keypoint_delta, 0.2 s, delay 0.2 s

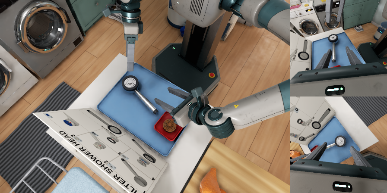R -92 648 472, -11 91 -41, -13 39 91, 100. L 46 680 324, -54 58 61, 75 0 66, 60. Base. Camera 806, -4 90 43, 100 4 0

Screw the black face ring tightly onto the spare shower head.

done
